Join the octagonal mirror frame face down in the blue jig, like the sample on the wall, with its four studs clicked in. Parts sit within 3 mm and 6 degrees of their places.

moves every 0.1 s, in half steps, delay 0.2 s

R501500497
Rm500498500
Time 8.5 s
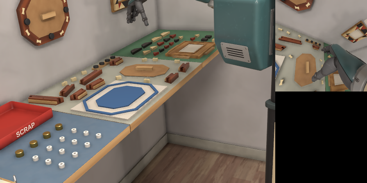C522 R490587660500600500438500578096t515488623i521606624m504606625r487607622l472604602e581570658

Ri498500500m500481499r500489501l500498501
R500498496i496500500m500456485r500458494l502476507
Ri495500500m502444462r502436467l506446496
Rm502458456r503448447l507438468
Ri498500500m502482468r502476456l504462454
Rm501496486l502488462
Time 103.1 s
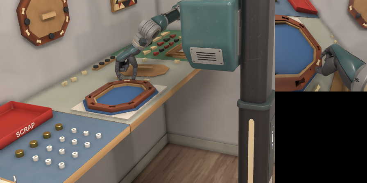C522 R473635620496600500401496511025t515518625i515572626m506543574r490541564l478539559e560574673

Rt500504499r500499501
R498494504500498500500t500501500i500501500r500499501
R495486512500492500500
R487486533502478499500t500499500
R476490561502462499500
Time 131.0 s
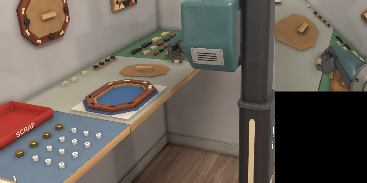C522 R533641684498600502412497548009t515530624i515565625m506543573r490540565l479539559e629564651

R500452496501488502500i501492498m500500497r500500497l501501497
R500442496500480500500m500500497
R496454489500472500500m500500497r500500497
R490474476500464500500t501508498m500500497r500500497l500500498e503506498
R478488450500460500500
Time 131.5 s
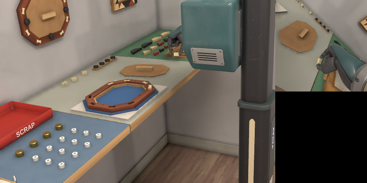C522 R532630683497600502407497536009t515530624i515565625m506544569r490540561l479540554e632562648

R464496424500458500500m500500497r500501498l500500498
R457500400500458500500
R453500389500460500500m500500497r500501498l500501499
R451500385500460500500
R451500385500458500500
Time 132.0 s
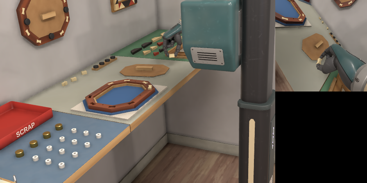C522 R523629663497600501400497499009t515530624i515565625m507544565r490541558l479540552e628563652

R451498385497458499500m500501499r499501499l500501499
R450498383497460499500
R450500383500460500500
R451500385500460500500m500501500r500502499
R451498385498462501500
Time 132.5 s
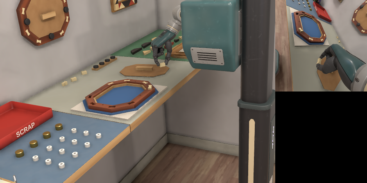C522 R510629632497600499408497461009t515530624i515565625m507545563r490542556l478541551e610568664

R451498385498466501500e381524538
R452500384500476500500e369518531
R452498384500486500500
R454500383500492500500
R452500384
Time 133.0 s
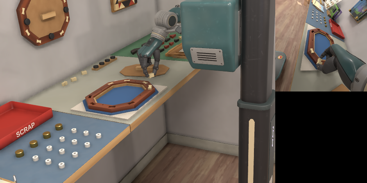C522 R496629602498600498421497439010t515530624i515565625m507545563r490543555l478541551e575575674

R452500384
R453500386
R456506394e368528446
R459514403
R472518428501500502500
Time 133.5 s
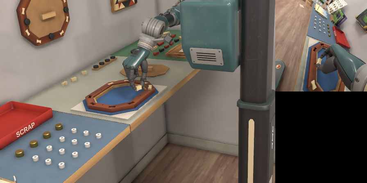C522 R483630572498600498422497438010t515530624i515565625m507545563r490543555l478541551e535584665

R485518455
R495510480
hold
hold
R501502497
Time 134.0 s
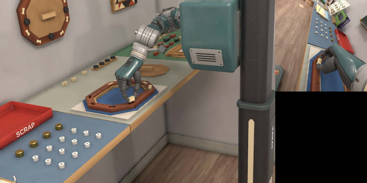C522 R479633561497600498422496438010t515530624i515565625m507545563r490543555l478541551e523589657

R501506497498502501500
R501508497
R502506499
R500506500
R501508497
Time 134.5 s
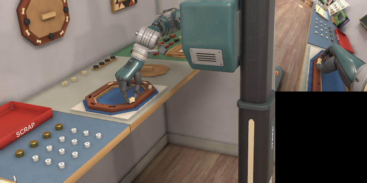C522 R479634561496600497421495439010t515530624i515565625m507545563r490543555l478541551e524590657

R501506497
hold
hold
R501498497
R501494497
R501494497498500497500
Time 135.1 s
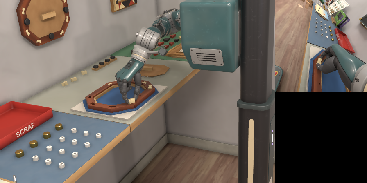C522 R478635561496600497421495439009t515530624i515565625m507545563r490543555l478541551e525591657

R499496498495500496500
hold
R499500498497500499500
R500500496
hold
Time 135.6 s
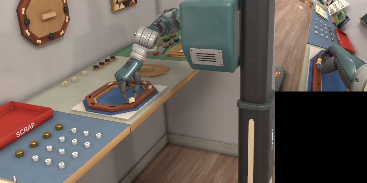C522 R478634561498600494421495439009t515530624i515565625m507545563r490543555l478541551e525590658

hold
hold
R502500499499502498500
R500502500496502498500
hold
R501504497499500498500
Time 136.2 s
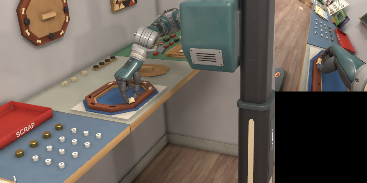C522 R478634561499600493420495440009t515530624i515565625m507545563r490543555l478541551e526591658

R502506496
R501508497
R501506497
Rt499507499i501491498
hold
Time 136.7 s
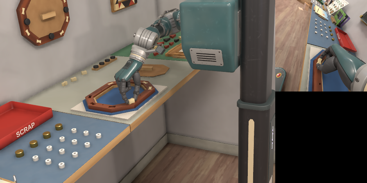C522 R478635562500600492420495440009t516530624i515565625m507545563r490543555l478541551e526591658

hold
R501498497
R501494497
R501494497
R499496498497500499500
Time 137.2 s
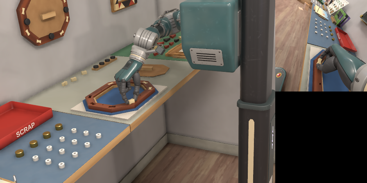C522 R478635562500600492420496440010t515530625i515565625m507545563r490543555l478541551e526591658

hold
R499500498500500500500
R501500497
hold
hold
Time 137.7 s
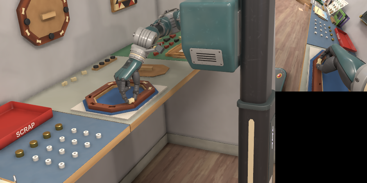C522 R478635562501600491420495440010t515530625i515564625m507545563r490543555l478541551e526591658

R498500497
R496500498499502498500
R498502497
R499504498
R501506497
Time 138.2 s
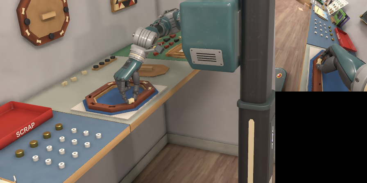C522 R478635562501600491420496441010t515529625i515564625m507545563r490543555l478541551e526591658

R501510497
hold
hold
hold
R499500498
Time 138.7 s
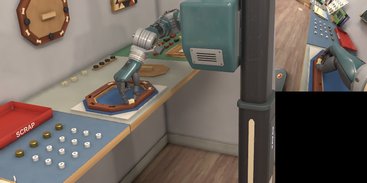C522 R478635561501600491420496441010t515529625i515564625m507545563r490543555l478541551e526592658

R499494498
hold
R500496496503498501500t499509497i501493498
R501498495
hold
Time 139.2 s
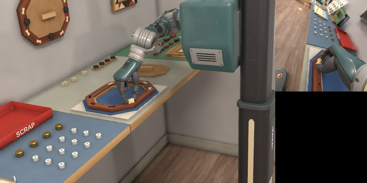C522 R477635562502600491420496440010t515529625i515564625m507545563r490543555l478541551e526591658

hold
hold
R501502497501500502500
hold
R499502498501500502500
R499504498
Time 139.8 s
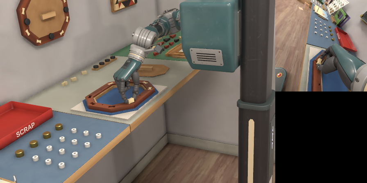C522 R478635561501600492420496440010t515529624i515564625m507545563r490543555l478541551e525591657

R501506497
R499508498
R499508498
hold
hold
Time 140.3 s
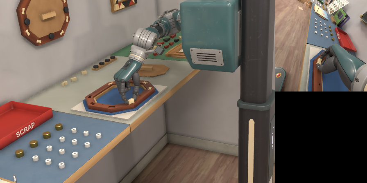C522 R478635561500600492420496440010t515530624i515564625m507545563r490543555l478541551e526592657

R499500498
R501494497
hold
hold
R501498497
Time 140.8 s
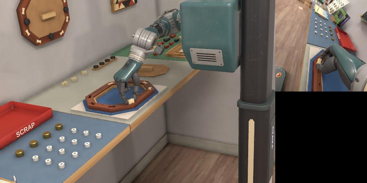C522 R478635561501600493420496440010t515530624i515564625m507545563r490543555l478541551e526591657

hold
hold
hold
hold
R501502497500502500500
hold
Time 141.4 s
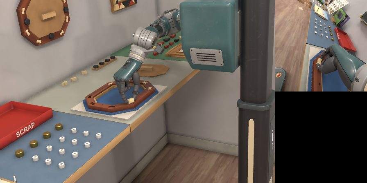C522 R478635561500600492420496440010t515530624i515564625m507545563r490543555l478541551e526591657

R501502497
R501506497500500500500
R501508497
R499506498
hold
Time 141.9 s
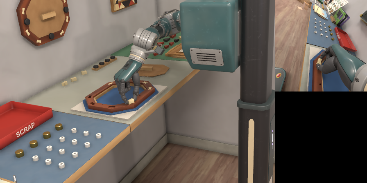C522 R478635561500600492419496441010t515530624i515564625m507545563r490543555l478541551e526592657

hold
R499500498e499490503
R501494497500500500500e499490503
R501494497497500499500e505496504
R501496497495498499500
Rt501508498
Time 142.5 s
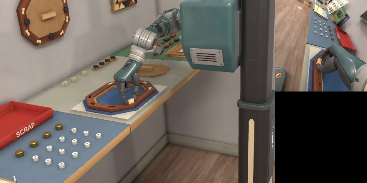C522 R478635561501600492419496441010t515530624i515564625m507545563r490543555l478541551e526591658

R501500497500500500500
hold
hold
hold
hold
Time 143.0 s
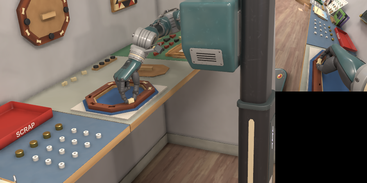C522 R478635561501599490420495441010t515530624i515564625m507545563r490543555l478541551e526591658

R502502499
R502502499501500502500
R501504497
R501506497
R501508497
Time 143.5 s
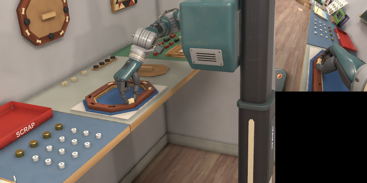C522 R478635561501600490420495441010t515530624i515564625m507545563r490543555l478541551e527591658

R501506497
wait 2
R501500497
R501494497
hold
R501496497497498499500
